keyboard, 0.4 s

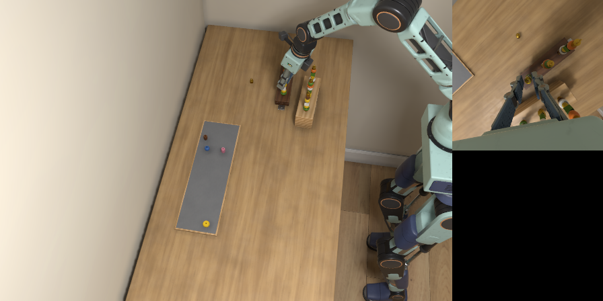R 156 1377 1225, -21 97 15, 59 0 81, 24. Base. Camera 1468, -3 83 56, 100 3 0

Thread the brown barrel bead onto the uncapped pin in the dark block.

> a2 r16 s1
